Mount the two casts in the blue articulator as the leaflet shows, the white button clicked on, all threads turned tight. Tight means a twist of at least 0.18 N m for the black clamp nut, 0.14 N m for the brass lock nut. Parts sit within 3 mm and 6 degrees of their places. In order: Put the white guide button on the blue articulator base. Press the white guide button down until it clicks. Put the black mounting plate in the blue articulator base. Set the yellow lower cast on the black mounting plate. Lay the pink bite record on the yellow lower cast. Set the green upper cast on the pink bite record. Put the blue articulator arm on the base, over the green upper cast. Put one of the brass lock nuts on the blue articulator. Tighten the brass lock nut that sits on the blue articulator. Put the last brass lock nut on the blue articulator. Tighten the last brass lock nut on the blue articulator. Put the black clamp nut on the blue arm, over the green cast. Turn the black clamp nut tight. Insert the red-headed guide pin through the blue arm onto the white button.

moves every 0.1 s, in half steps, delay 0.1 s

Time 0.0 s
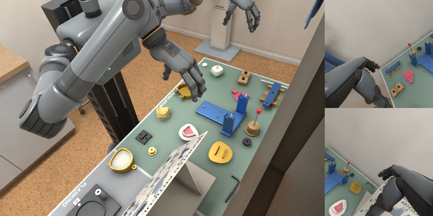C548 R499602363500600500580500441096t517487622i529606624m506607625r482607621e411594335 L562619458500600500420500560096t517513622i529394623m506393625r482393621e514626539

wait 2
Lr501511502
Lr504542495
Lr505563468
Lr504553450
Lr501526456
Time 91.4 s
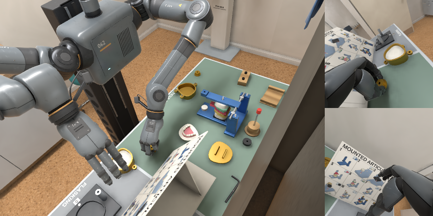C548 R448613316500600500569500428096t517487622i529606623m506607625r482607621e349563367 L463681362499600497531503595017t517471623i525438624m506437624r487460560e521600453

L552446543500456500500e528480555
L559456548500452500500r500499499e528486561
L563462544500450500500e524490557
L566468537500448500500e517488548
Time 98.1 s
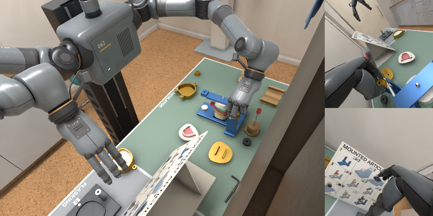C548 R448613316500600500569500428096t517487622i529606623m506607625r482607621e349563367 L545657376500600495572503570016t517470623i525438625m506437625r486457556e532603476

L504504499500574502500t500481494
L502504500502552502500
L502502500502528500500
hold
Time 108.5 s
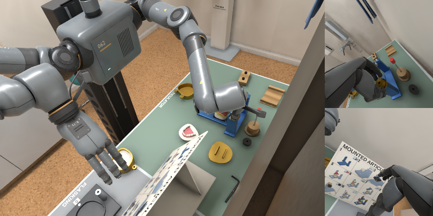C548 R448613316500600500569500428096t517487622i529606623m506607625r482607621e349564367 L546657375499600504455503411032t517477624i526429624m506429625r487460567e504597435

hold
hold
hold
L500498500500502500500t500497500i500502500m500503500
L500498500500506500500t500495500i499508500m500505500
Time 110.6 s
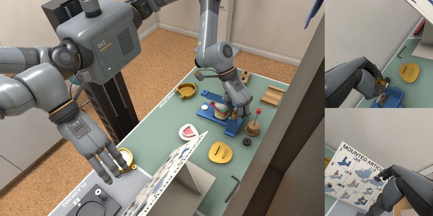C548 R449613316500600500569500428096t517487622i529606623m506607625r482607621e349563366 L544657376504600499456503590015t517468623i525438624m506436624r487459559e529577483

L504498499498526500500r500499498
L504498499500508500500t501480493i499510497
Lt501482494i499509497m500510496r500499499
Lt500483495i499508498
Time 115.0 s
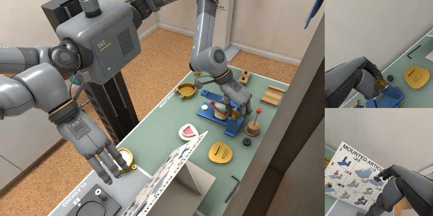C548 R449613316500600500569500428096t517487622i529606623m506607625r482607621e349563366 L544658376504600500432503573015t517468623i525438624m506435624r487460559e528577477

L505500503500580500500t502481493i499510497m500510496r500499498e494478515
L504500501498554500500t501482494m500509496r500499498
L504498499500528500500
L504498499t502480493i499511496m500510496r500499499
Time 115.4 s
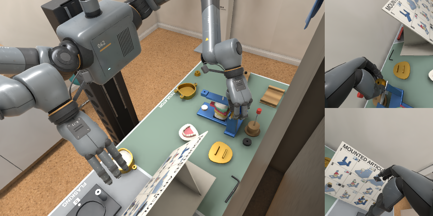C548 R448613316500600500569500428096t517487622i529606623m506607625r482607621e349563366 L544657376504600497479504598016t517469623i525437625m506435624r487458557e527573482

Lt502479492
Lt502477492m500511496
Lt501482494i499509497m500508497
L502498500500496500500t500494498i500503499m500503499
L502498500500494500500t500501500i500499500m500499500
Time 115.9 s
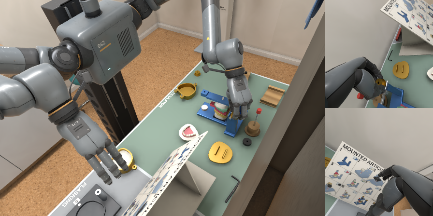C548 R448613316500600500569500428096t517487622i529606623m506607625r482607621e349563367 L544657376504600498480503598016t517469623i525438624m506435624r486457556e527573482

L502498500498492500500t500501500i500499500m500499500
L502498500498484500500t500501500i500498500m500498500
L500500500500466500500t500502500i500498500m500498500e499500496
L500500498500448500500t500505500i501493500m500494500r500501502
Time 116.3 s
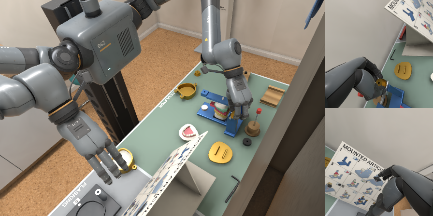C548 R448613316500600500569500428096t517487622i529606623m506607625r482607621e349563367 L545657376504600497470504595021t517472623i525435624m506433625r486457556e527573483

L499500496500424500500t500506500i501493500r500501505
L499500496500404500500m500497500r500503506e491504451
L499500496500398500500i500498500r500502506
L501500496500396500500r500501505e474504415
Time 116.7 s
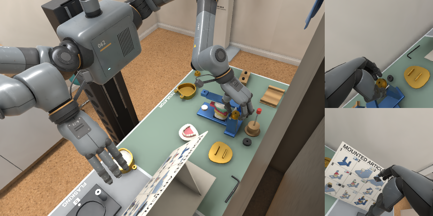C548 R449613316500600500569500428096t517487622i529606623m506607625r482607621e349563366 L545657376504600500420503560032t517477623i526428625m506428625r487460561e527574477

L501500496500394500500r500500504
L502500498502394500500e461520404
L500502500502396500500
L500500498502396500500
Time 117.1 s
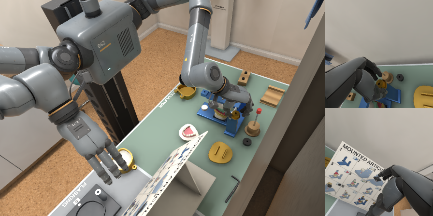C548 R448613316500600500569500427096t517487622i529606623m506607625r482607621e349563367 L546657375503600503401503485032t517478623i526428625m506429625r487460566e520577458

L500502500502398502500e448552416
L500502502500404502500
L500502502500422502500
L500502502502444502500
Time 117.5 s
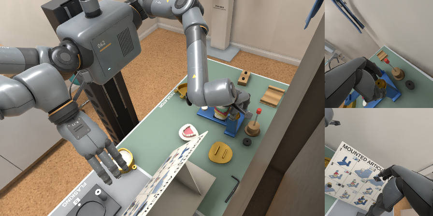C548 R448613316500600500569500427096t517487622i529606623m506607625r482607621e349563367 L546657375500600504438503422032t517478623i526428625m506429625r487460566e510588441

L500502502502468500500
hold
hold
hold
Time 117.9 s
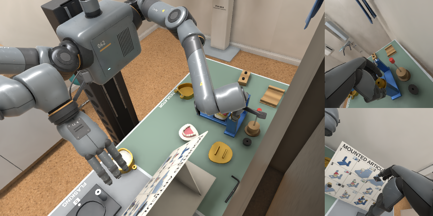C548 R448613316500600500569500427096t517487622i529606623m506607625r482607621e349563367 L546657375498600505455504411032t517478623i526428625m506429625r487460566e503596433

L500498500
Lt500499500i500501500m500502500
Lt500493500i499507500m500507500
L500500500500504500500t500494500i499506500m500505500
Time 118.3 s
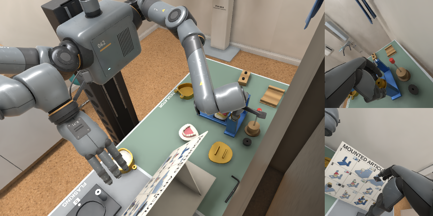C548 R448613316500600500569500428096t517487622i529606623m506607625r482607621e349563367 L546657375499600505455504411031t517477623i526429625m506430625r487460566e503596434

L500500500498508500500t501485497i499507499m500507498r500500499
L500500500498512500500t500499500i500502500m500503500r500500501
L500498500500528500500t500499500i500501500m500502500
L500498500500548500500t502483494i499509497m500510496r500499499e533452538
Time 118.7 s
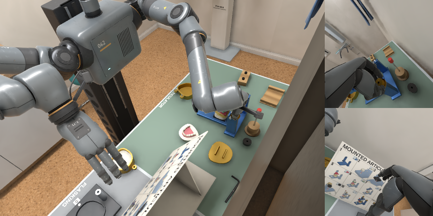C548 R448613316500600500569500428096t517487622i529606623m506607625r482607621e349563366 L546657375499600504447503415019t517470623i525435624m506434625r487460566e505594435

L498500500500572500500t504466484i499518493m500518491r500500497
L498498500500592500500t504464483i499518493m500519491
L496496503500604500500t504462481i498519493m500520490r500500497
L496496503498606500500t505462479i498519492m500522489r500500497e544450587
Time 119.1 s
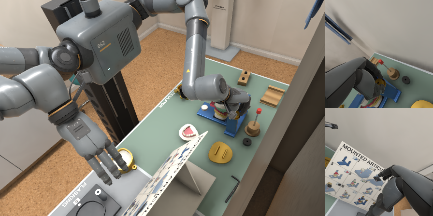C548 R448613316500600500569500427096t517487622i529606623m506607625r482607621e349563366 L545658374502600505409503459014t518467622i525438623m506436624r487460564e514583447

L499496504498604500500t504463480m500521489r500500497
L499496504500604500500t504465482i499516493m500520490r500500497e537476592
L501498504500604500500t503468485i499515494m500518491r500500497
L501498506500606500500t503471487i499514495m500517492e528496589
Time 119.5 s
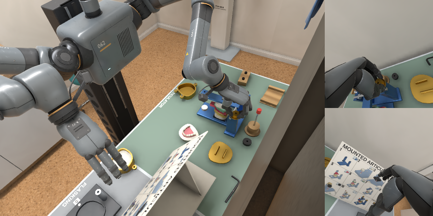C548 R448613316500600500569500428096t517487622i529606623m506607625r482607621e349563367 L544658375504600502407503537014t518467622i525438623m506435624r487460560e523575465

L503498506500606500500t502473488i499512496m500516493r500499498
L503500506500604500500t502475489i499512496m500515493e505486550
L503498504498584500500t501476490i499511496r500499499
L504498501498560500500t501477491r500499499e490474497
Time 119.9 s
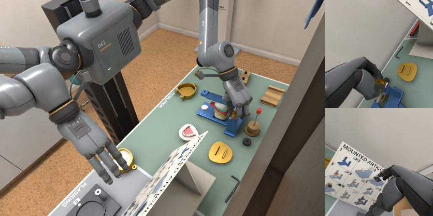C548 R449613316500600500569500428096t517487622i529606623m506607625r482607621e349563366 L544658376504600499460503592014t518467622i525437624m506435624r487459558e527573481

L504498499500534500500t502476490i499512496r500499499
L504498499t502474489r500499499
Lt502475490r500499499
Lt502474489i499513496m500516493
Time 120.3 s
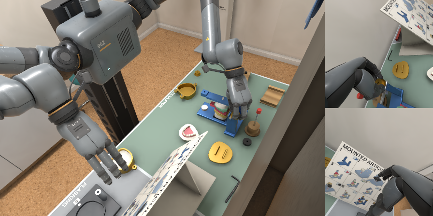C548 R448613316500600500569500428096t517487622i529606623m506607625r482607621e349563366 L544658376504600498480503598015t517468622i525438624m506435624r486457556e526569480

Lt502476490i499512496m500514494
L502498500500498500500t500489497i500505499m500506498
L502498500500496500500t500501500i500499500m500499500
L502498500500492500500t500501500i500499500m500499500
L502498500498486500500t500501500i500498500m500498500
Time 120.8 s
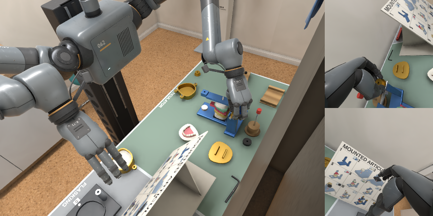C548 R448613316500600500569500428096t517487622i529606623m506607625r482607621e349563366 L544657376503600498478503598018t517470623i525437624m506434624r486457556e526569480

L500498500500470500500t500501500i500498500m500498500
L500500498500452500500t500504500i500495500m500496500r500501501
L499500496500428500500t500507500i501494500m500495500r500501505e501512480
L501500496500408500500m500497500r500503506
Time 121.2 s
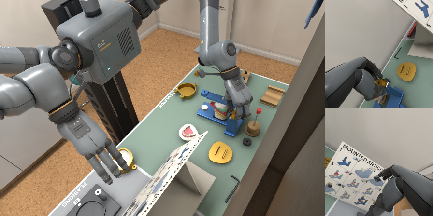C548 R449613316500600500569500428096t517487622i529606623m506607625r482607621e349563366 L544658376504600499451503587024t517472623i525433624m506431624r486458557e527571481

L499498494500398498500m500499500r500502507e481500432
L499500494500396500500r500501505
L501500496500396500500r500500504e466506410
L502502498500394500500
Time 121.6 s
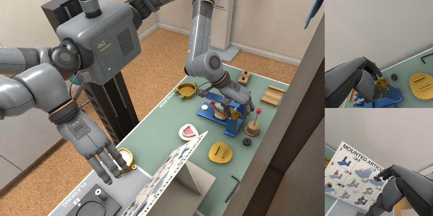C548 R448613316500600500569500427096t517487622i529606623m506607625r482607621e349564366 L545657375503600501404503528032t517477623i526429624m506429625r487460565e523573468

L502500500502394500500t499500501
L502502500502396502500r500500501e456544411
L502502500502400502500
L500502500502404502500
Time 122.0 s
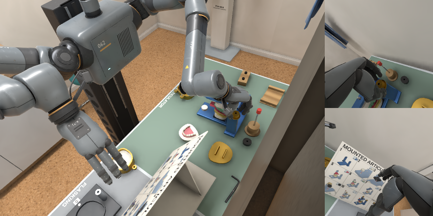C548 R448613316500600500569500427096t517487622i529606623m506607625r482607621e349563367 L546657374501600503412503452032t517478624i526429624m506429624r487460566e515579449

L500502502502418500500
L500502502502440500500
L500502502500462500500
L500500502500484500500
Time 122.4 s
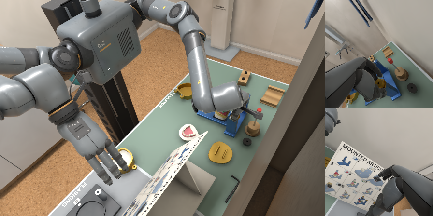C548 R448613316500600500569500427096t517487622i529606623m506607625r482607621e349563367 L546657375499600505451503413032t516478624i526429624m506429625r487460567e505593435

L500500502500496500500
hold
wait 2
L502498500
hold
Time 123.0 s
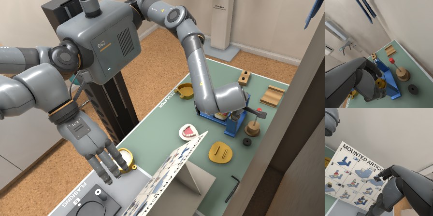C548 R448613316500600500569500428096t517487622i529606623m506607625r482607621e349563367 L546657375499600505455503411032t516478624i526429624m506429624r487460567e502595433

hold
hold
L500500500500502500500t500494500i500504500m500505500
L500500500500504500500i499510500m500510500
L500500500500508500500t500494500m500505500
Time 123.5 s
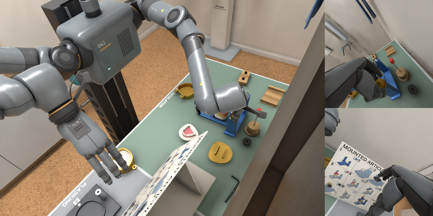C548 R448613316500600500569500428096t517487622i529606623m506607625r482607621e349563366 L546657375499600505454503411030t516477624i526430624m506430625r487460567e502595433

L500500500500516500500t500495500i500504500m500505500
L498500498500534500500t500499499i500499500m500502499e524458529
L498500498500552500500t502483494i499507497m500509496r500500498
L498498498500576500500t504469486i499516494m500516492r500500497
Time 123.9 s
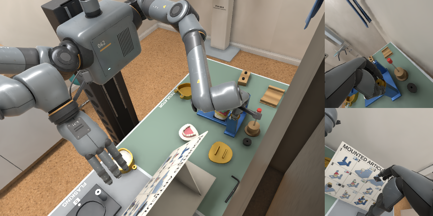C548 R449613316500600500569500428096t517487622i529606623m506607625r482607621e349563366 L546657375499600505442504419019t517471624i525436625m506435625r487460567e506590437

L498498500498596500500t505462481i498520492m500520490
L496496503498602500500t505462480i498519492m500521489r500500497e545436581
L496496503500604500500t504462481m500522490r500500497
L497496505500606500500t504464482i499517493m500521490
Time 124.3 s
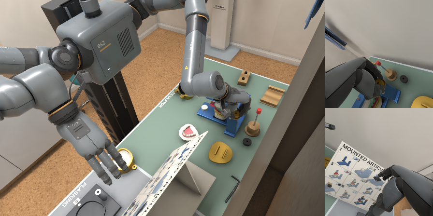C548 R448613316500600500569500427096t517487622i529606623m506607625r482607621e349563367 L545658374502600504404503472013t518468622i525440623m506436624r487460564e516577451

L497496505500606500500t503467484i499515494m500520491r500500497e537476592
L499498506500604500500t503471487i499512495m500517492
L501498506500604500500t502475490i499510497m500515494r500500497e528498585
L501498508500604502500t501477491i499509497m500514494e518496570
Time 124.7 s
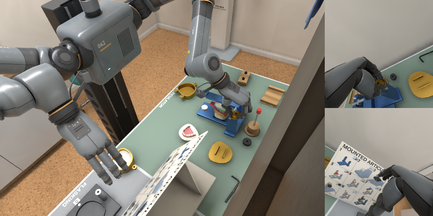C548 R448613316500600500569500428096t517487622i529606623m506607625r482607621e349563366 L544658375505600502413503550013t517468623i525440623m506436624r487460560e524572470

L503500508500600502500t501479492i499509497m500513494r500499498e502482542
L503500506500580500500t500481494i499509497m500512495e489472512
L505498503498552500500t500482494i499508497m500513495r500499499e492482499
L504498501500526500500t500481493i499509497m500514494r500499499
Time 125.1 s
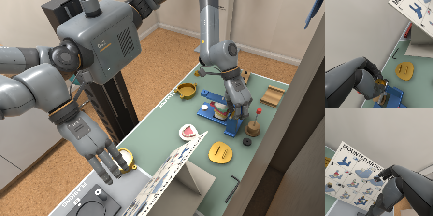C548 R449613316500600500569500428096t517487622i529606623m506607625r482607621e349563366 L544658376504600498468503595014t517468623i525439624m506435625r487459558e525569480

L504498501500508500500r500499499
Lt500483494i499507498m500513495r500498499
Lm500512495
Lt500486496i500506498m500510496
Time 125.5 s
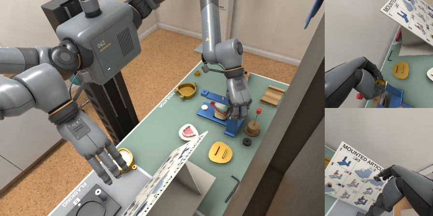C548 R448613316500600500569500428096t517487622i529606623m506607625r482607621e349563366 L544658376504600497480504598015t517468623i525439624m506435625r486457556e525568479

Lt500495499i500502499m500503499r500501500
L504498499500494500500t500501500i500499500m500499500
L502498502500490500500
L502498502500484500500t500501500i500498500m500498500
L502500500500466500500t500502500i500498500m500498500
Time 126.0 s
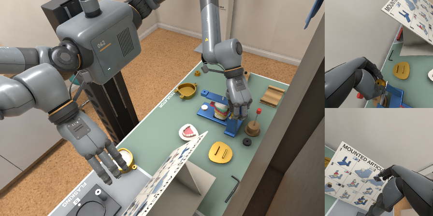C548 R448613316500600500569500428096t517487622i529606623m506607625r482607621e349563366 L544657376504600497477504597018t517471623i525437624m506434625r486458556e525568480

L502500498500446500500t500506500i501495500m500495500r500501502
L501500496500424500500t500507500i501493500r500501505e499510476
L499498494500406500500t500505500r500501505
L499498494498396500500m500500499r500501506e480500428
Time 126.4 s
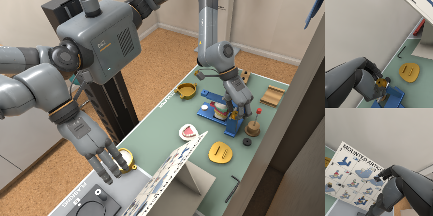C548 R449613317500600500569500428096t517487622i529606623m506607625r482607621e349563366 L545657376504600499441503581028t517475623i525432624m506429625r487459558e526571478

L501500494500394500500r500501506
L503500495502394500500e463512406
L502502498502396500500
L502500498500396500500
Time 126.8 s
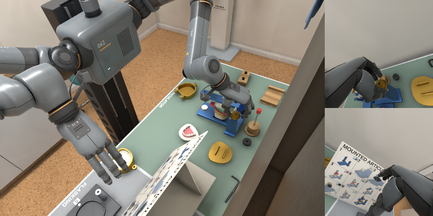C548 R448613316500600500569500427096t517487622i529606623m506607625r482607621e349563366 L545657375503600502401503515032t517477623i526429624m506429624r487460565e520572461

L502502500502394500500e456550411
L502504500502400502500
L500502500500406502500
L500502502502424502500
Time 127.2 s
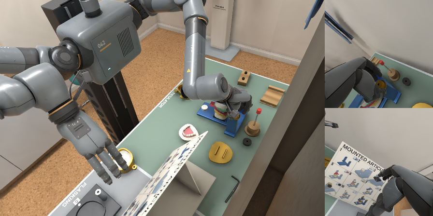C548 R448613316500600500569500427096t517487622i529606623m506607625r482607621e349563367 L546657374501600504420503441032t517477623i526429624m506429624r487460566e511582443

L500502502502442500500
L500502502500466500500
L500500502500488500500
hold
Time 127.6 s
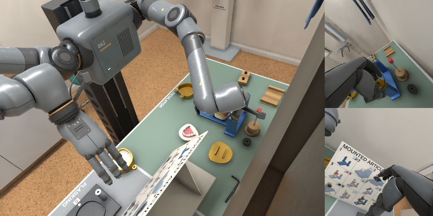C548 R448613316500600500569500427096t517487622i529606623m506607625r482607621e349563367 L546657374499600504454503411032t517478623i526429624m506429624r487460566e502595433

hold
L500500500500502500500
L500500500500504500500t500494500i500505500m500506500
L500500500500508500500t500490500i499510500m500510500
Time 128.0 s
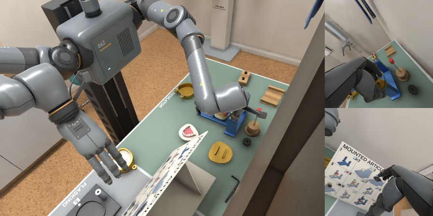C548 R448613316500600500569500428096t517487622i529606623m506607625r482607621e349563367 L546657375499600505454503411032t517478623i526429624m506429624r487460566e502595433

L500500500500516500500t501489498i500504499m500504499e512476513
L500500500500530500500t500501500i500500501m500499500
L498500498498548500500t500503500i500502500
L498498500498568500500t500489497i500506499m500507498
